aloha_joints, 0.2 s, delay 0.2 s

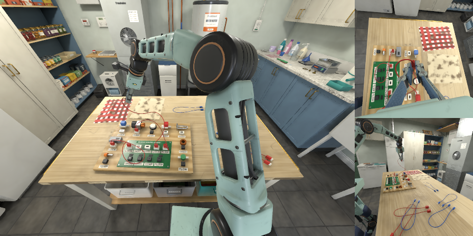R joints -15 32 28 74 4 53 107, 532 440 319, 14 49 -86, 93 23 28, 11. Torso joints 415. Base. Camera 3 140 677, 73 5 -68, 6 -100 0
[-0.269, 0.551, 0.491, 1.289, 0.077, 0.927, 1.876, 0.08, 0.415, 0.000, 0.000, 0.000]

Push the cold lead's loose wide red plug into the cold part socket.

[-0.266, 0.784, 0.554, 1.278, 0.244, 0.711, 1.868, 0.00, 0.415, 0.000, 0.000, 0.000]
